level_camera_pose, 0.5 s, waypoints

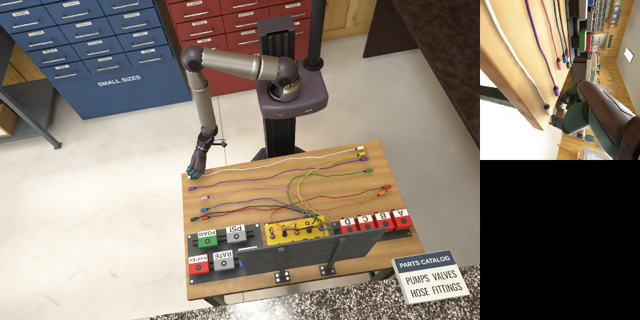R -390 1371 740, -68 72 -12, 17 0 -98, 12, tips 14 28 124, 16 66 125, 6 44 75, -10 40 66, -21 39 60. Base. Camera 1408, -10 86 50, 99 12 0
R403843435432572488517500402012t500500500i500500500m500500500r500500500l500500500 B500500500

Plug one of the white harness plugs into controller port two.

R402849435425564484520500402012
